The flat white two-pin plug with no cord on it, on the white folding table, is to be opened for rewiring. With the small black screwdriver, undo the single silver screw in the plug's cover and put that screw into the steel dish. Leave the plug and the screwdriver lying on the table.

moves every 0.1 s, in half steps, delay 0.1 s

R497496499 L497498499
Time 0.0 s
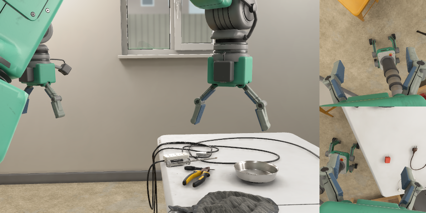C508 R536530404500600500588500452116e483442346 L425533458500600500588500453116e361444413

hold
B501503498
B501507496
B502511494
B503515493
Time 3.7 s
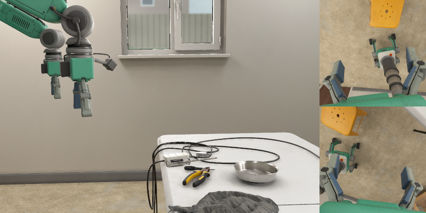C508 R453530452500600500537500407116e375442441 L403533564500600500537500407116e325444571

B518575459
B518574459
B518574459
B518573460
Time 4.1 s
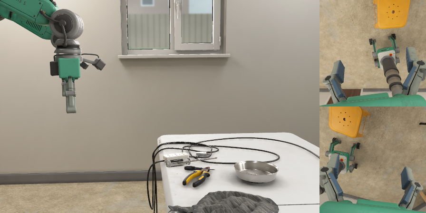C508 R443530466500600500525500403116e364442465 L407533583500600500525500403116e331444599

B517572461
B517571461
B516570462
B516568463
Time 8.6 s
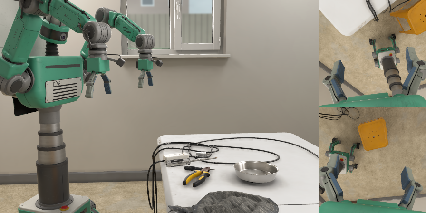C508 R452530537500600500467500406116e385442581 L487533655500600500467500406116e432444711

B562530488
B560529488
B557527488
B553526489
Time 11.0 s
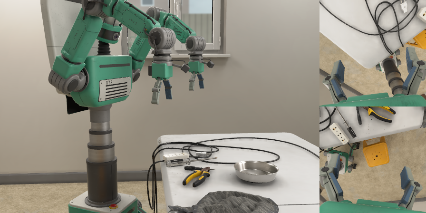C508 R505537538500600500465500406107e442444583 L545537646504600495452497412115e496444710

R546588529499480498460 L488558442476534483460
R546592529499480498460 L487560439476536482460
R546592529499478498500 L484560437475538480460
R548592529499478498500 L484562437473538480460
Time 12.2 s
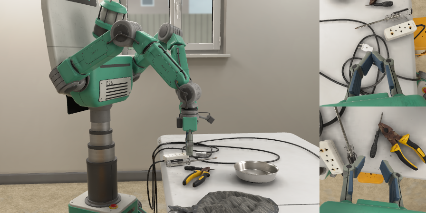C508 R528584550500600501499501400035e469474577 L536577607513577438403497476000e513468693

L495518483491512493500
R499496503 L498506494
hold
hold
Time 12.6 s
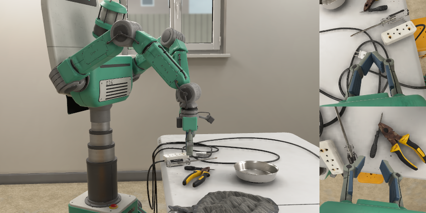C508 R528584550500600501499501400035e469474577 L535581603511573433401500484000e516474691

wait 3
R497494503 L499494503
R498492505 L498494505
L498494505
hold
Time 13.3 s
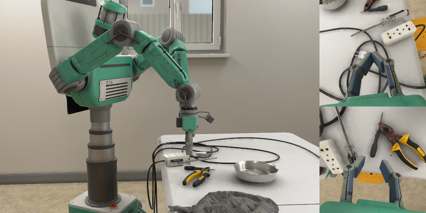C508 R528583550500600501499501400035e469473577 L535581603511573433401500484000e516474691

hold
R499504503
R499514503
R500530500499498498500
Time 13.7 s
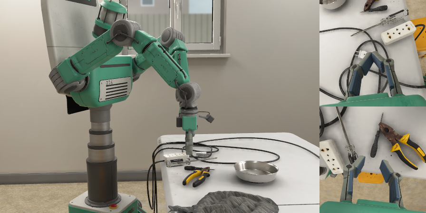C508 R528584551500600501499501400035e469473577 L535580603511573433401500484000e516474692

R504542499
R502546499
R501544502
R499534503
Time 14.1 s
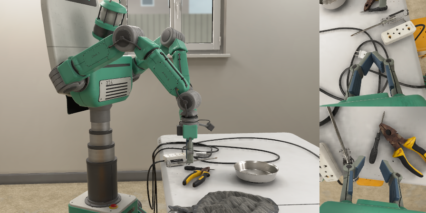C508 R529592550500600500500500400035e471479576 L535580603511573433401500484000e516474692

R499524503
R499512503
R499506503
hold
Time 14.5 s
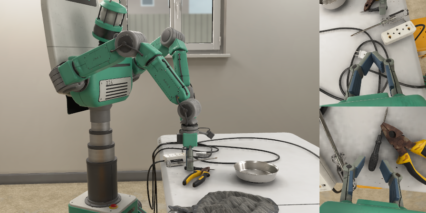C508 R529599550500600500500500400035e473484575 L535580603511573433401500484000e516474692

hold
R499496503500498500479
hold
hold
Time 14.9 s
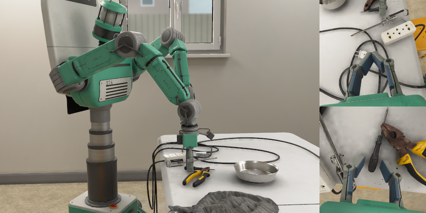C508 R529599550501600500500500400035e473484575 L535580603511573433401500484000e516474692

hold
hold
hold
hold
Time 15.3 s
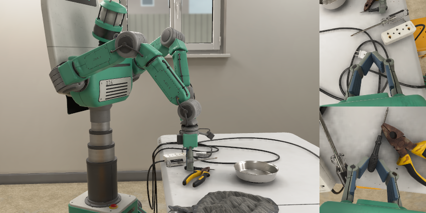C508 R529599550501600500501500400017e473484575 L535580603511573433401500484000e516474692

R498496501500500500497
hold
R499496503
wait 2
R494496502
R488496502
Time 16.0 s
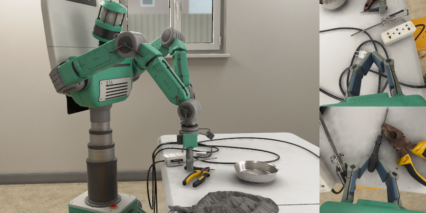C508 R529599550500600501501501400017e473484575 L535580603511573433401500484000e516474692

R479496502
R472496500
R464494501
R462490502
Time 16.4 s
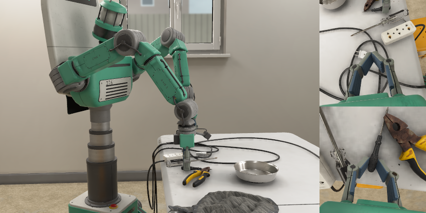C508 R525599550501600501501501400017e472482574 L535580603511573433401500484000e516474692

R475468503498498501500
R493446505498492501500
R508448516500474500500
R518464525501454502500
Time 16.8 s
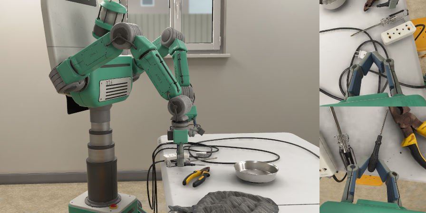C508 R520594550501600500503500400017e468475574 L535580603511573433401500484000e516474692

R524480529501440502500
R526484533500432500500
R525488535500430500500
R526486535500430500500
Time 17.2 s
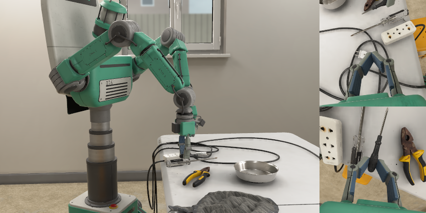C508 R525589556500600500543500410017e467474574 L535581603511573433401500484000e516474692

R526488535500432500500
R526488535500432500500
R526486535499430498500
R526486535501430497500
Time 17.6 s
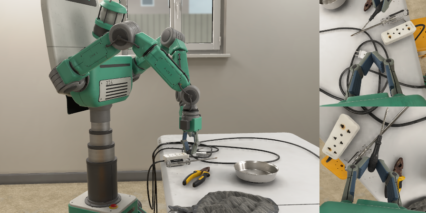C508 R531587563499600500582501443017e468475573 L535580603511573433401500484000e516474692

R526486535502432499500
R526488535500434500500
R522488539500440500500
R515490544500450500500
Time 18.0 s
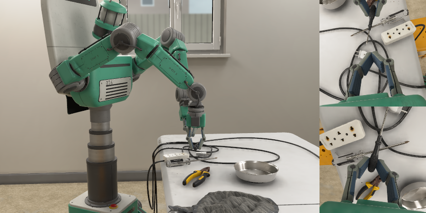C508 R537584570500600501600500490017e469478572 L535580603511573433401500484000e516474692

R505492545499470498500
R497494546499488498500
R495496536500496500500
R494494524
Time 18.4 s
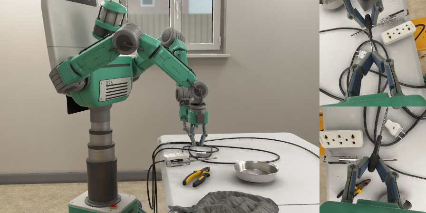C508 R539583579500600500599500515017e470478575 L535580603511573433401500484000e516474692

R496486512
R498474507
R498462505
R498458505
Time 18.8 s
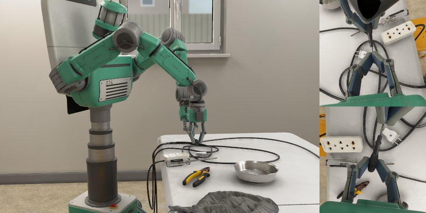C508 R539581582500600500599500516017e470476576 L535580603511573433401500484000e516474691

R497452510
R496448517
R495448526
R493452531
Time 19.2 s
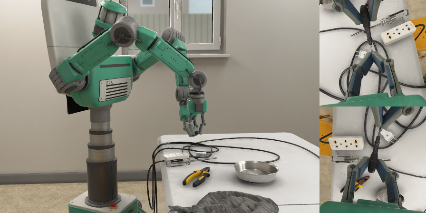C508 R538572584500600500599500516017e467471577 L535580603511573433401500484000e516474692

R493460533
R493468533
R494474534
R495478536
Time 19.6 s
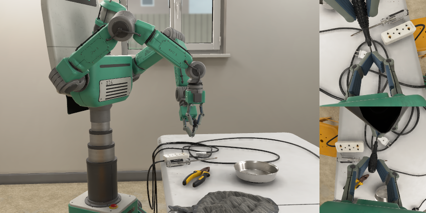C508 R537564590500600500599500516017e465465581 L535580603511573433401500484000e516474692

R494482534
R492486529
R494490524
R495492521500500500490 L498498501500502500532
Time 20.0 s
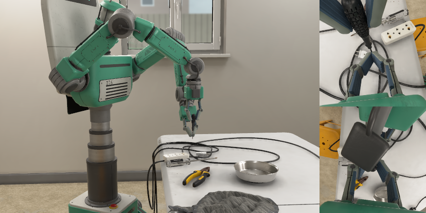C508 R536561596500600500599500516017e464462584 L535580604511573433401500484000e516474692

R497494514
R498496507
hold
L498496501
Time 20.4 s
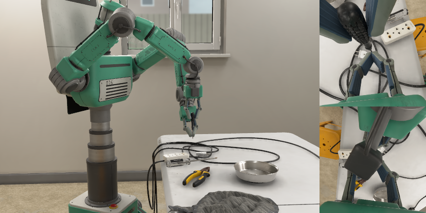C508 R536560599500600500599500516016e464462586 L535581604510573433401500485000e517474692

hold
hold
hold
hold
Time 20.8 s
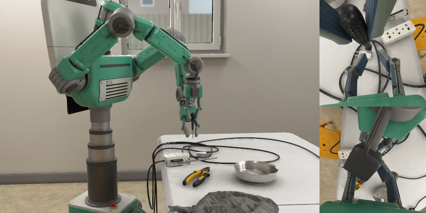C508 R536560599500600500599500516016e464462586 L535580603510573433401500485032e517474692

hold
R516496496
R529496493
R524498495 Le510508505
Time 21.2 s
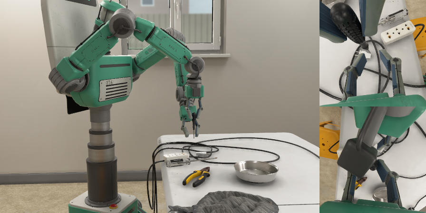C508 R538560598500600500599500516016e464463586 L535580603510573433401500485032e517474692

Le518512512
Le521516515
Le521516515
Le520516514
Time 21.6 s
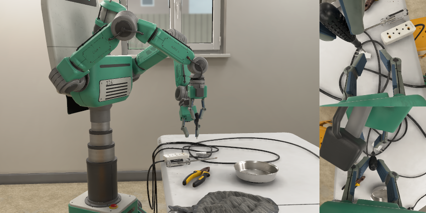C508 R540560598500600500599500516016e466465586 L535580603510573433401500485032e519475694

Le518514514
Le518516512
Le518516512
Le515514511
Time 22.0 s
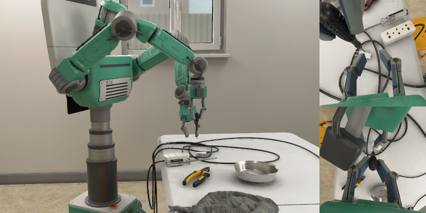C508 R540560598500600500599500516016e466465586 L535580603510573433401500485032e522477696

Le515516511
Le518518512
Le518518514
Le518520514
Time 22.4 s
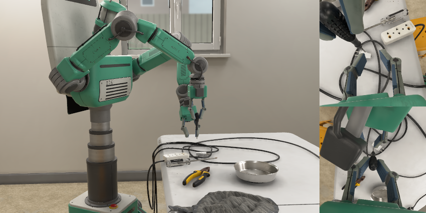C508 R540560598500600500599500516016e466465586 L535580603510573433401500485032e525480699

Le519522516
Le522526519
Le526532522
Le530542527
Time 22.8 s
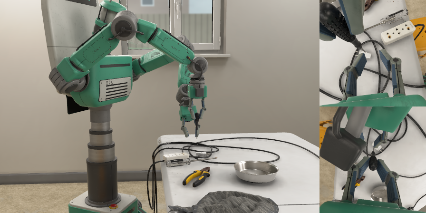C508 R540560598500600500599500516016e466465586 L535580603510573433401500485032e530484703

Le535554534
Le537566539
Le537582539
R510496498 L498500501500496500500e527572530
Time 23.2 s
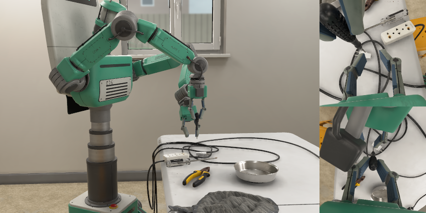C508 R540560598500600500599500516016e466465586 L535580603510573433401500485032e537494711

R526496494 L500500500500488500500e513548512
R526498494500528500500 L501504497499478498500
R510498498500570500500 L502508495499466498500
R498496501500598500500 L500512496497458499500
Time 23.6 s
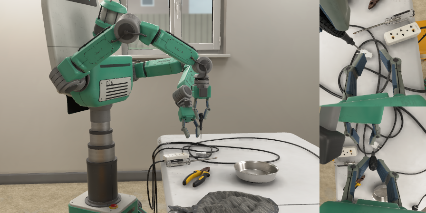C508 R545560597499600500600501501016e469468587 L536582603518574435404500473032e541506715

R494496502499604498500 L502512495497452499500
R497498503499606498500 L504512494499450498500
R497496503500606500500e509500550 L504514494499452498500e484532453
R496496501500606500500 L504512494499452498500e481532452
